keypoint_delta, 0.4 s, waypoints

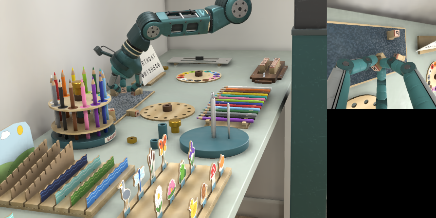R -153 453 1641, -19 78 60, 78 -25 57, 10, tips 0 -18 152, 4 3 151, -15 9 152. Base. Camera 515, -2 31 95, 100 6 0

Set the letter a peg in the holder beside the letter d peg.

R501474547517540398506558382t500506497i499499500m507493496 B500500499
